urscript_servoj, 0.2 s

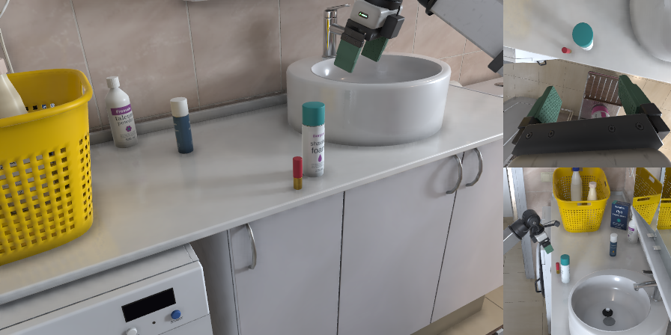R joints -22 123 95 107 0 -104 0, 573 255 281, 31 12 -94, 37 -93 0, 94. Camera -31 768 441, 82 -37 -45, -44 -90 -6
servoj([-0.3814, 2.1481, 0.095, 0.107, 0.0010, -1.8071, -0.0015])
rq_move(0)

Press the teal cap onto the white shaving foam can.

halt
